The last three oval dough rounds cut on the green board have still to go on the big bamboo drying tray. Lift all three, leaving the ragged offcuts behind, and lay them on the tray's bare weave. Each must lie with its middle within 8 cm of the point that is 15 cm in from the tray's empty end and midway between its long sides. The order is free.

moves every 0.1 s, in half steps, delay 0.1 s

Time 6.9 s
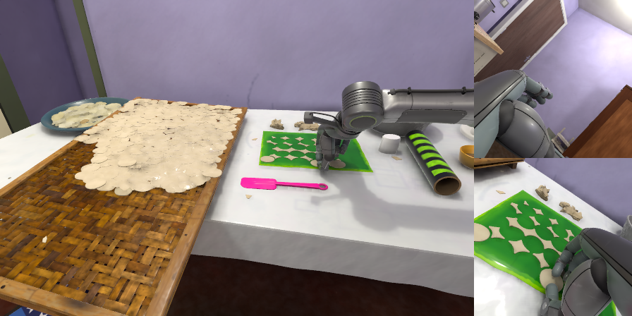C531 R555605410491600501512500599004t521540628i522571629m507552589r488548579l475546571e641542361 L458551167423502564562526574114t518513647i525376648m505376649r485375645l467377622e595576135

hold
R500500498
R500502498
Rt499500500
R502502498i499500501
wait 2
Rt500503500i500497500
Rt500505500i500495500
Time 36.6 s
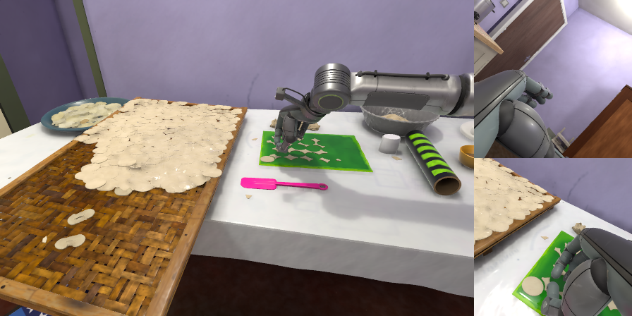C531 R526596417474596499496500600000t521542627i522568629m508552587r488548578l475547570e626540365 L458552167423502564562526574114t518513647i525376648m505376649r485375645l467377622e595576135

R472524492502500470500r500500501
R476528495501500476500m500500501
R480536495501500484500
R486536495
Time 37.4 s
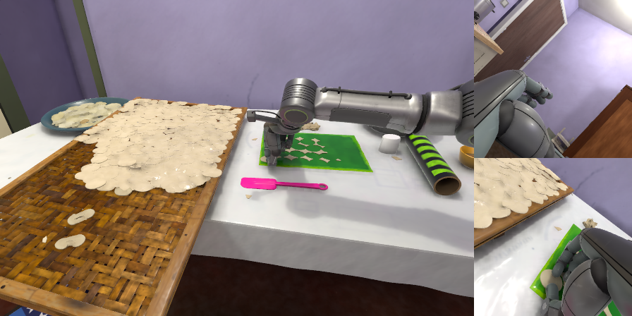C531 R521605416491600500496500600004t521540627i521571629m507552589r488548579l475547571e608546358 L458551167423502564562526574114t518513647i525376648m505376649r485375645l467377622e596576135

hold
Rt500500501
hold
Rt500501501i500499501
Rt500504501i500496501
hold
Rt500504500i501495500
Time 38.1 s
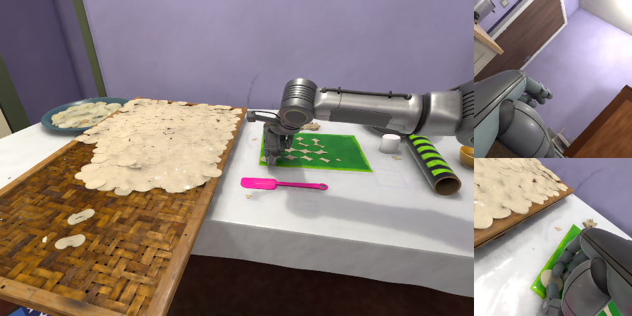C531 R520605416491600500496499600000t521544628i522569630m507552588r488548579l475547571e608546358 L458551167423502564562526574114t518513647i525376648m505376649r485375645l467377622e595576135

Rt500503500i501495500
R502504496t500503500
Rt500503501i500496501
Rt500503501i500496501
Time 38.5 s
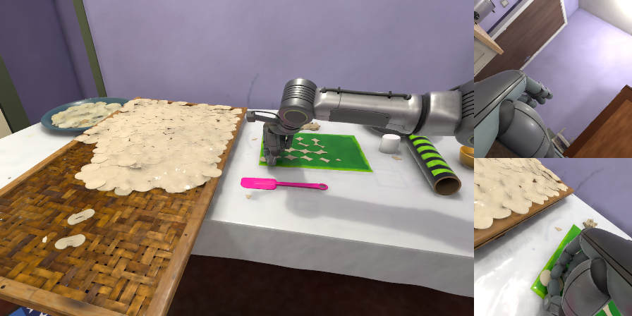C531 R520605416491600500496499600000t521547628i523564629m507552588r488548579l475547571e608546358 L458551167423502564562526574114t518513647i525376648m505376649r485375645l467377622e595576135

Rt500503500i500496500
Rt500504500i500496499
Rt500504500i500496499
hold
Rt500504500i501496499
Rt500505500i501495499
hold
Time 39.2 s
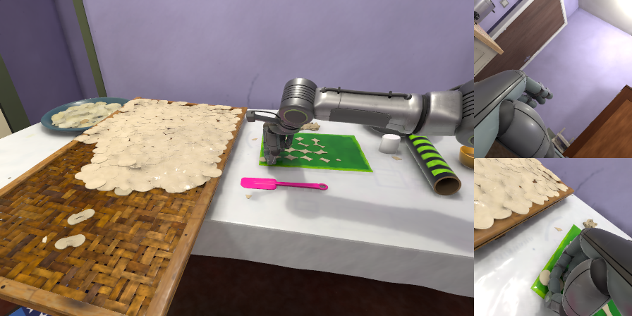C531 R520605416491600500495499600000t520550629i523562630m507552588r488548579l475547571e608546358 L458551167423502564562526574114t518513647i525376648m505376649r485375645l467377622e595576135

Rt500503498i500497498m500500499r500500499
Rt501508495i501492495m500500497r500500497l500500497
Rt502512493i502488493m500500496r500500496l501500497
Rt502513493i502488493m500500496l501501497
Ri502488493m500500496r500500496l501501497
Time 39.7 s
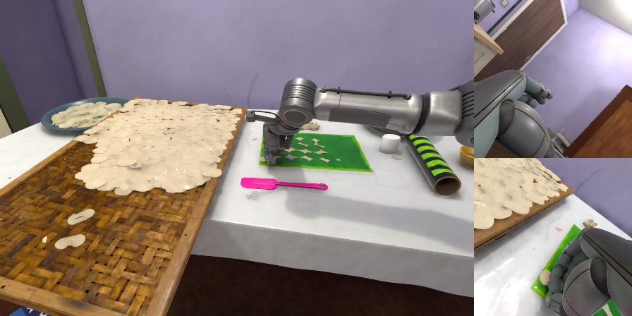C531 R520605416491600500496500600000t521550628i524562630m507552585r488548576l475547568e608546358 L458552167423502564562526574114t518513647i525376648m505376649r485375645l467377622e595576135

Rm500500496l501501497
Rm500500496r500500497l500500497
Rt502512493m500500496r500501497l500500497
Rm500500496r500501497
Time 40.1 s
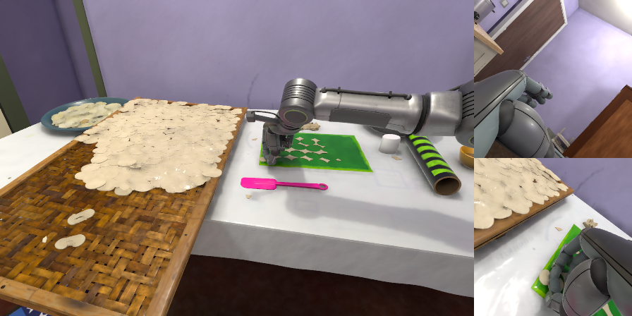C531 R520605416491600500495500600000t520550628i524562629m507552581r489548572l475548565e608546358 L458552167423502564562526574114t518513647i525376648m505376649r485375645l467377622e595576135

Rm500500497r500501497l500501497
Rm500501497r499501497
hold
R504494498m500501498r499502499l500501499
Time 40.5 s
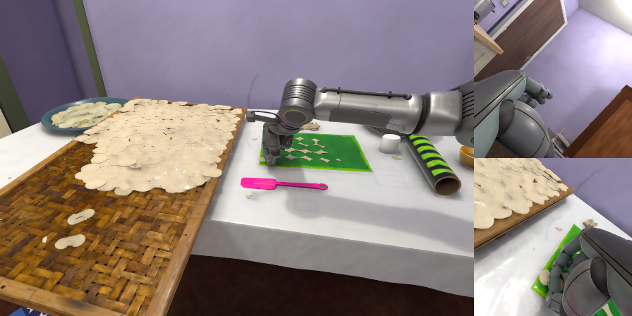C531 R520605416491600500495500600000t520550628i524562629m507553576r488549568l474549561e608546358 L458551167423502564562526574114t518513647i525376648m505376649r485375645l467377622e595576135

R502484498r500502499
R500466496
R496448494500500502500r500501499
R493438490500500504500
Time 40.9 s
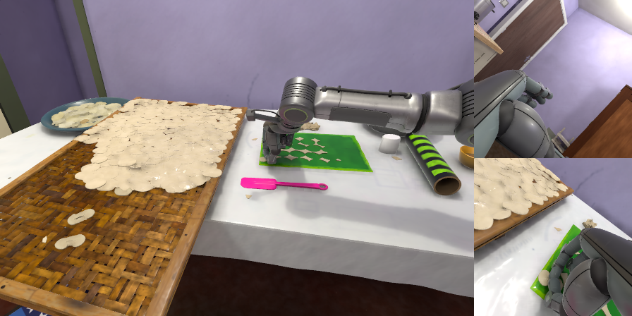C531 R520603416491600500496500600000t520550628i524562629m507553574r488551567l474549561e608545360 L457551167423502564562526574114t518513647i525376648m505376649r485375645l467377622e595577135

R493440488500500506500
R493456490500500506500
hold
hold
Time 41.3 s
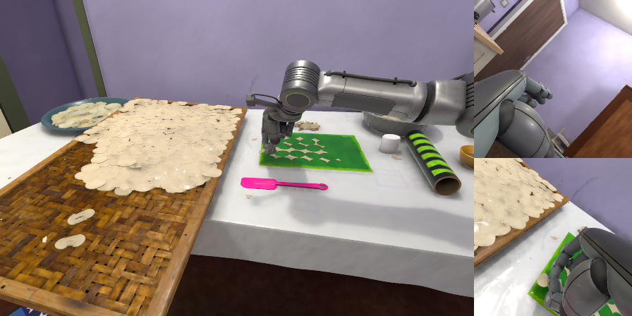C531 R519595415488599500496500600000t520550628i524562629m507553574r488551567l474549561e610543362 L458551167423502564562526574114t518513647i525376648m505376649r485375645l467377622e596576135

hold
hold
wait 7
R489484487500500506500
R474470474499498512500
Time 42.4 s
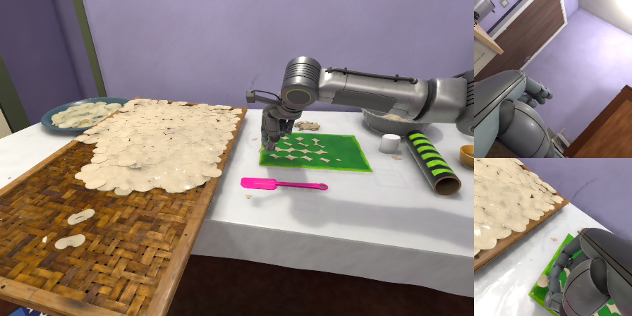C531 R519594414488599500496500600000t520550628i524562629m507553574r488551567l474549561e610543362 L458551167423502564562526574114t518513647i525376648m505376649r485375645l467377622e596576135

R449452453499498520500
R428442435500496526500
R411442420500494530500
R401448412500494532500
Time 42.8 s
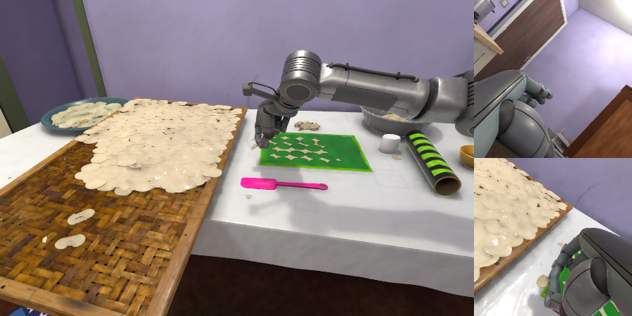C531 R510587407477597499494500600000t520550628i524562629m507553574r488551567l474549561e607544360 L458551167423502564562526574114t518513647i525376648m505376649r485375645l467377622e595576135

R396462407498492532500
R392476405498492530500
R390484405500492528500
R388492403500492526500
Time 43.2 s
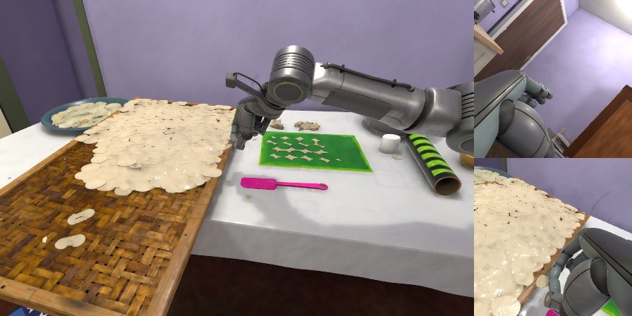C531 R495582395463593497491499600000t520550628i524562629m507553574r488551567l474549561e601548355 L458551167423502564562526574114t518513647i525376648m505376649r485375645l467377622e595576135

R386496403503492522500
R386498401503492518500
R386496401503492512500
R386496401504492506500
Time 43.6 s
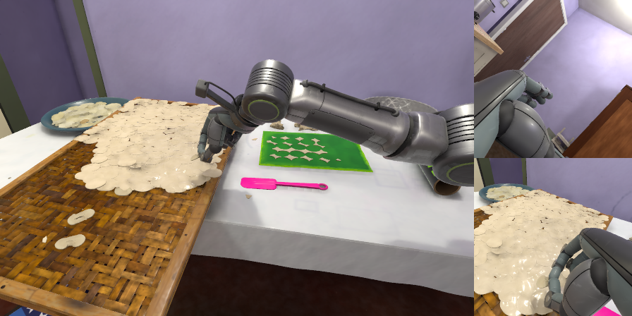C531 R474581378451587496486497599000t520550628i524562629m507553574r488551567l474549561e586556339 L458552167423502564562526574114t518513647i525376648m505376649r485375645l467377622e596576135

R386500401506492502500
R386502401506492502500
R386510401506492500500
R388520401506494498500
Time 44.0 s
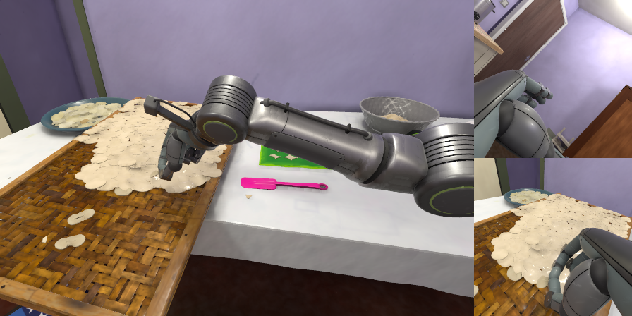C531 R458582365450587496483494598000t520550628i524562629m507553574r488551567l474549561e573556328 L458552167423502564562526574114t518513647i525376648m505376649r485375645l467377622e596576135

R396536405506496494500
R405550412506498492500
R430556432
R455558453502498496500
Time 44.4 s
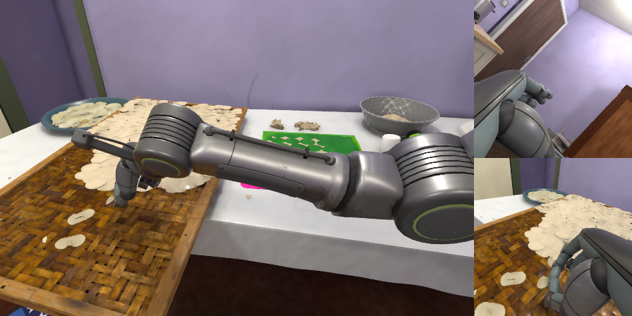C531 R439588348453588498480492598000t520550628i524562629m507553574r488551567l474549561e554551311 L457552167423502564562526574114t518513647i525376648m505376649r485375645l467377622e596576135

R478550475
R491542487
R498526496
hold
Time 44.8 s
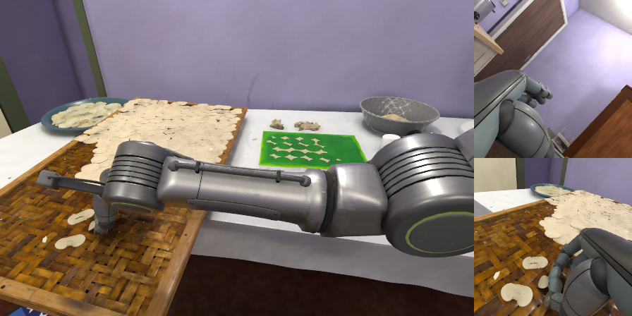C531 R434596344454589498479491597000t520550628i524562629m507553574r488551567l474549561e551549308 L458552167423502564562526574114t518513647i525376648m505376649r485375645l467377622e596576135

hold
hold
hold
hold
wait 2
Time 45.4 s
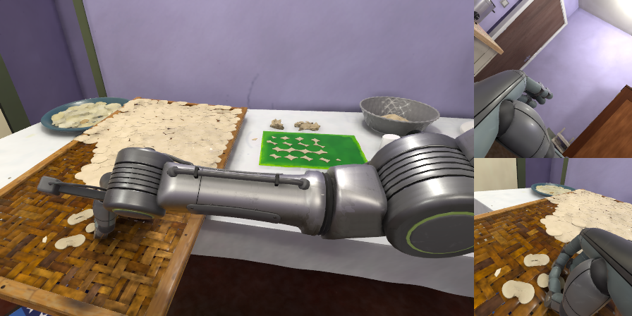C531 R434596343454589498479491597000t520550628i524562629m507553574r488551567l474549561e551549308 L458552167423502564562526574114t518513647i525376648m505376649r485375645l467377622e596576135

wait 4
Rt502511494i501489494m500500501
Rt501500499i500499497m500499504r500499502l501499502
Rt500484500i498516500m500499507r500498505l501498504
R504504500t500478499i497525500m500497510r500498510l501498509
Rt499474502m500499509r500498509l501498508
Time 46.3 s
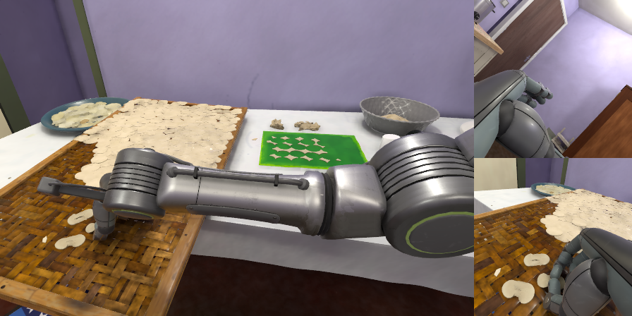C531 R434597343454589498479491597000t521545626i522571629m507552580r488549570l475548564e551549308 L458552167423502564562526574114t518513647i525376648m505376649r485375645l467377622e596576135

Rt498478502i498511500m500501507l500499505
Rt498483502i499503500l500500502
Rt497487501r500500501
Rt499491501
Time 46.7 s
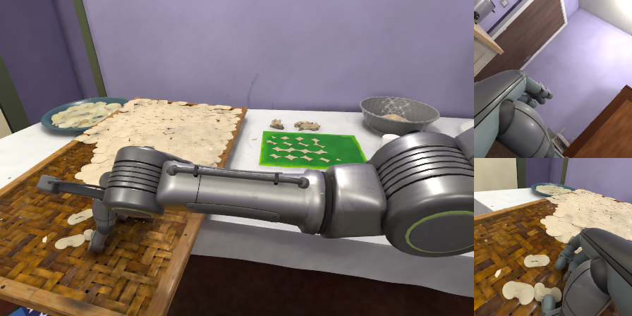C531 R434596344454589498479491597031t521521628i520587629m507552588r488548578l475547571e551549308 L458551167423502564562526574114t518513647i525376648m505376649r485375645l467377622e596576135

hold
Rt499496500
Rt499498500
R506504498t499499500
R506492498t499500500
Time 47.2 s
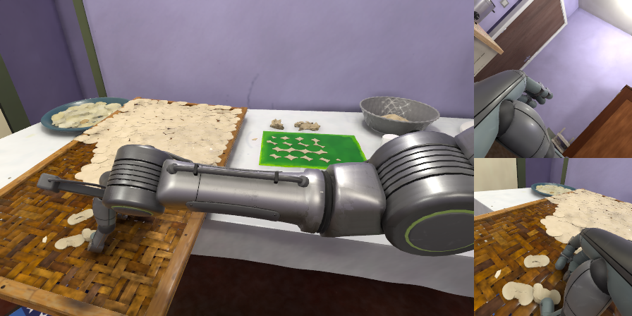C531 R434596344454589497478492597033t521519628i520587629m507552588r488548578l475547571e551549308 L458552167423502564562526574114t518513647i525376648m505376649r485375645l467377622e596576135

R508474499t499501500
R512446499500502504500
R520416495496500508500t499503500
R535396492491500515500t499504500
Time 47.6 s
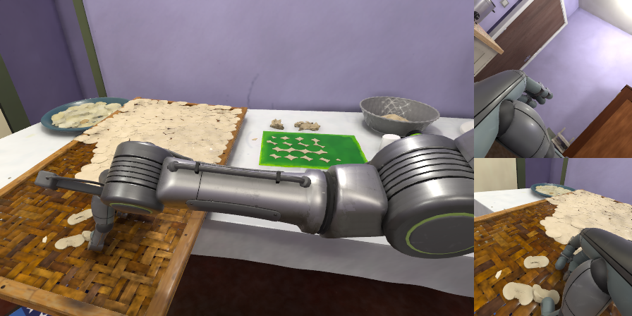C531 R435592343453588497479492597032t520520628i520587629m507552588r488548578l475547571e553550309 L457552167423502564562526574114t518513647i525376648m505376649r485375645l467377622e596577135

R545386487487498519500
R553384485485498521500
R551390483485498521500
R543408487487498517500
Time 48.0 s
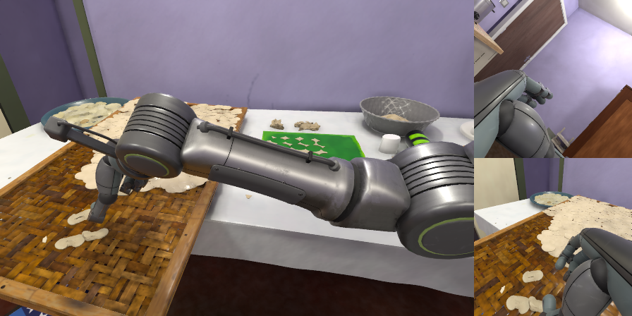C531 R441574341445583492480496598028t520524628i520587629m507552588r488548578l475547571e561555312 L458552167423502564562526574114t518513647i525376648m505376649r485375645l467377622e596576135

R533432488489498513500
R520458493
hold
hold
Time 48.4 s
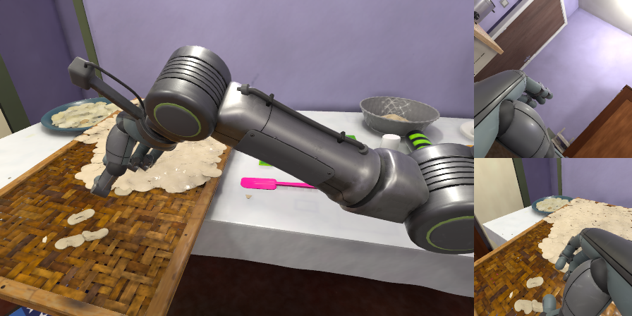C531 R445564339439578487479500598028t520524628i520587629m507552588r488548578l475547571e564556315 L458552167423502564562526574114t518513647i525376648m505376649r485375645l467377622e596576135

R502494498500500502500
hold
hold
hold
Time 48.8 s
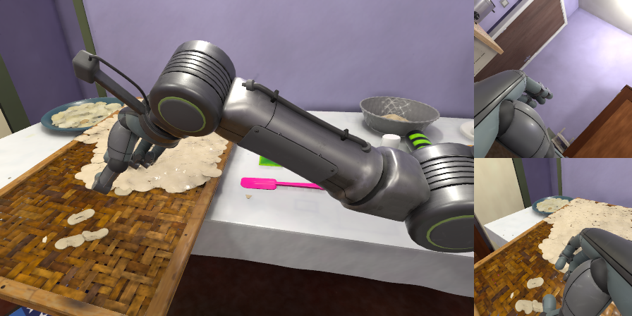C531 R446563339439578487479500598028t520524628i520587629m507552588r488548578l475547571e564556315 L457552167423502564562526574114t518513647i525376648m505376649r485375645l467377622e596576135

R502498500
hold
hold
hold
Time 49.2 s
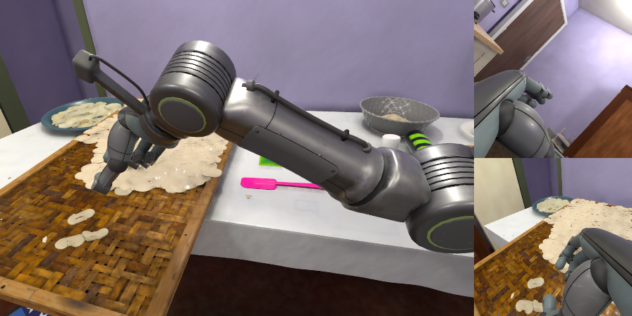C531 R446563339438578487479500598028t520524628i520587629m507552588r488548578l475547571e564556315 L458552167423502564562526574114t518513647i525376648m505376649r485375645l467377622e596576135

hold
hold
hold
hold
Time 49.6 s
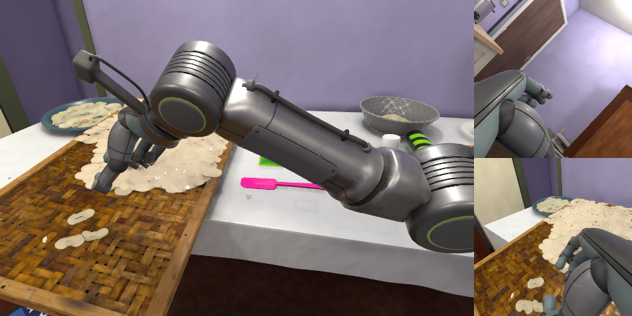C531 R446563339438578487479500598028t520524628i520587629m507552589r488548578l475547571e564556315 L458552167423502564562526574114t518513647i525376648m505376649r485375645l467377622e596576135

done
